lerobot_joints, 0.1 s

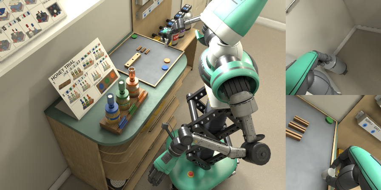R joints 101 132 -128 114 33 -39 63, 209 -607 850, 0 0 -100, 65 -76 0, 8, tips 15 30 124, 16 62 126, 7 44 68, -10 40 60, -21 40 54. L joints -25 41 34 133 29 -86 38, 350 454 970, -1 1 -100, -82 -57 0, 96, tips 15 12 123, 21 -106 124, 4 -106 125, -12 -107 122, -28 -104 102. Torso joints 320. Base. Camera 448 1001 2083, -3 -67 -74, -100 5 -1
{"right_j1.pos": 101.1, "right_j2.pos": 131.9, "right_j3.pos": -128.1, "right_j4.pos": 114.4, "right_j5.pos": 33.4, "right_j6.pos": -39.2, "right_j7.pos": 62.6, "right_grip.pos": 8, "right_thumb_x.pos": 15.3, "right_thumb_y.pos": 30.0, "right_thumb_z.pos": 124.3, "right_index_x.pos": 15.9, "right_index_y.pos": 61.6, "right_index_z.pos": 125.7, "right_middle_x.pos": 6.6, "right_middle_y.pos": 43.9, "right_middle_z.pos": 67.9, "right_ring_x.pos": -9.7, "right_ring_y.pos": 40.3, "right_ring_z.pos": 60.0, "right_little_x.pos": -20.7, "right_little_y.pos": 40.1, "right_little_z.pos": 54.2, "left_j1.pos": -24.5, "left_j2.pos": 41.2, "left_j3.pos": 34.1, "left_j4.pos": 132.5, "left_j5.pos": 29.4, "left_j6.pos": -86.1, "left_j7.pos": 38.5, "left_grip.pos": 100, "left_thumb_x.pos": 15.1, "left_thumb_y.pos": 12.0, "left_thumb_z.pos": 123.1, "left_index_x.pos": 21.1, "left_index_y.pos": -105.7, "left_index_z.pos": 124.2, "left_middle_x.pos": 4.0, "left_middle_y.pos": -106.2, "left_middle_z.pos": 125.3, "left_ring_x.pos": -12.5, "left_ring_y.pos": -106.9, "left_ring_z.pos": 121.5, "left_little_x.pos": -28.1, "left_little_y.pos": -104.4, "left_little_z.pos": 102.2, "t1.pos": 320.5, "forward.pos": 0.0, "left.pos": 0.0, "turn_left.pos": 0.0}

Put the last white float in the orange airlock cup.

{"right_j1.pos": 99.5, "right_j2.pos": 132.3, "right_j3.pos": -125.4, "right_j4.pos": 116.3, "right_j5.pos": 35.0, "right_j6.pos": -40.7, "right_j7.pos": 62.0, "right_grip.pos": 0, "right_thumb_x.pos": 16.1, "right_thumb_y.pos": 40.8, "right_thumb_z.pos": 121.5, "right_index_x.pos": 17.5, "right_index_y.pos": 49.9, "right_index_z.pos": 122.1, "right_middle_x.pos": 6.6, "right_middle_y.pos": 43.9, "right_middle_z.pos": 65.3, "right_ring_x.pos": -9.8, "right_ring_y.pos": 40.8, "right_ring_z.pos": 57.2, "right_little_x.pos": -21.0, "right_little_y.pos": 40.5, "right_little_z.pos": 52.5, "left_j1.pos": -24.6, "left_j2.pos": 41.2, "left_j3.pos": 34.1, "left_j4.pos": 132.5, "left_j5.pos": 29.4, "left_j6.pos": -86.0, "left_j7.pos": 38.4, "left_grip.pos": 100, "left_thumb_x.pos": 15.1, "left_thumb_y.pos": 12.0, "left_thumb_z.pos": 123.1, "left_index_x.pos": 21.1, "left_index_y.pos": -105.7, "left_index_z.pos": 124.2, "left_middle_x.pos": 4.0, "left_middle_y.pos": -106.2, "left_middle_z.pos": 125.3, "left_ring_x.pos": -12.5, "left_ring_y.pos": -106.9, "left_ring_z.pos": 121.5, "left_little_x.pos": -28.1, "left_little_y.pos": -104.4, "left_little_z.pos": 102.2, "t1.pos": 320.5, "forward.pos": -0.1, "left.pos": 0.0, "turn_left.pos": 0.0}
